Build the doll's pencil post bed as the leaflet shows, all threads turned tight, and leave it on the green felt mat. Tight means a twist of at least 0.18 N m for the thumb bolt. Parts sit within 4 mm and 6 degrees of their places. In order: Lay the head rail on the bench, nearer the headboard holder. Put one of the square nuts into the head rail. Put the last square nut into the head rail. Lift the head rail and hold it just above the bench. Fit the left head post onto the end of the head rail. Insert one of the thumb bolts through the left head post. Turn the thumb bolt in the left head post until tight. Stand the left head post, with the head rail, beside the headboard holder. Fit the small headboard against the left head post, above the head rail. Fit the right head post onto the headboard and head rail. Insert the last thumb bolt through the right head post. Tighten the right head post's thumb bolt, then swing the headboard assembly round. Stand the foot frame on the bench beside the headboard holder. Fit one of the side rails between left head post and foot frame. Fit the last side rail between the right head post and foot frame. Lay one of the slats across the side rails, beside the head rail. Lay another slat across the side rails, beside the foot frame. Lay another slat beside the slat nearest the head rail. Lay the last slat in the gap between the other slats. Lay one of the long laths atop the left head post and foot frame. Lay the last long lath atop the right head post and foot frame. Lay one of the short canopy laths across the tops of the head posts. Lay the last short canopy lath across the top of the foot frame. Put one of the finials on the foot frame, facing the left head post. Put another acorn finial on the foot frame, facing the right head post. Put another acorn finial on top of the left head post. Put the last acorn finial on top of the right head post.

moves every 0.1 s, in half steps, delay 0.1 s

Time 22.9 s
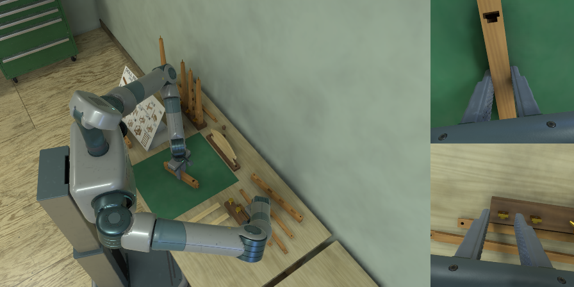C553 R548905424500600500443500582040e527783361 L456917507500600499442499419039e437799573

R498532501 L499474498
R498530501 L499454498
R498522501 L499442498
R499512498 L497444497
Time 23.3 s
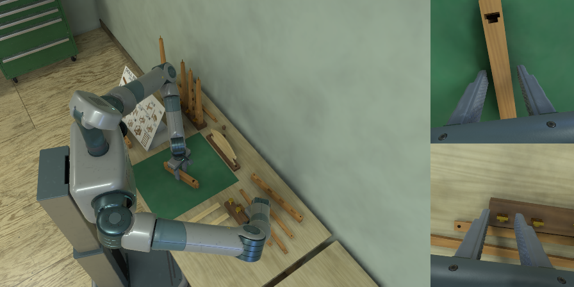C553 R548909425500600500443500582040e526787363 L456913507500600499442499419048e436797574

L499456498
L497474497
hold
hold
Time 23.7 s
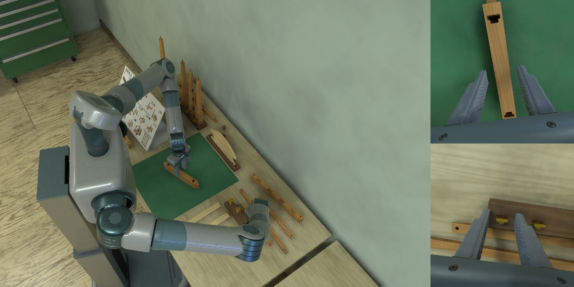C553 R548911425500600500443500582040e526788364 L456906507500600499442499419048e435793576

R499498498502500499460 L499498498
hold
hold
R499498498500500500500
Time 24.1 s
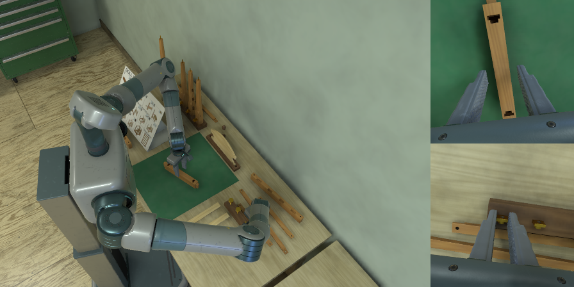C553 R548911425500600500443500582017e526788363 L456905507500600499442499419048e435792576

hold
hold
hold
R496486498 L502490506500496500500
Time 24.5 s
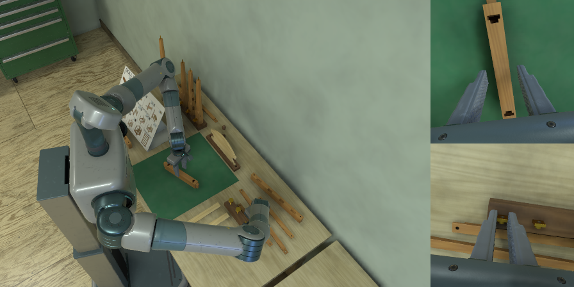C553 R548911425500600500443500582017e526788363 L456905507500600499442499419048e435792576

R493472498500504500500 L507478518500492500500
R483460499502514499500 L517456535502482499500
R472460500504526499500 L525438555502472499500
R459468501507536499500e502486472 L534420571500464500500
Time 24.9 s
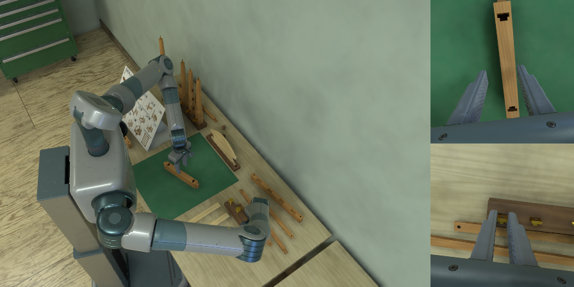C553 R547907425500600501447500585017e527786362 L458901511501600499447500415048e433790578

R452478502507542499500e496506461 L537410581500458500500
R447486503507546499500 L543404584500456500500
R447490503509548498500 L542402587501456502500
R447490503509548498500 L544402589501456502500
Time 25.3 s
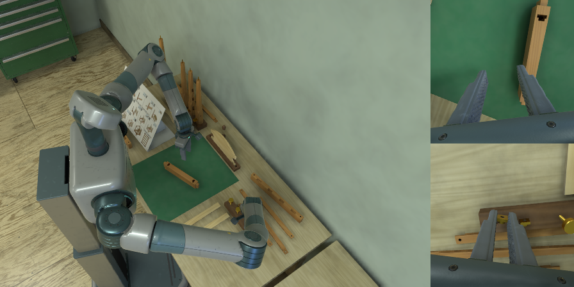C553 R539904426502600504468497595017e527784357 L464887524501600499467499405048e422779584

R447490503510548499500 L544402589501456502500
R447492503510548499500 L542402587500456500500
R446492501510548499500 L542402587500456500500
R448492500509548498500 L542400587500456500500e462460508
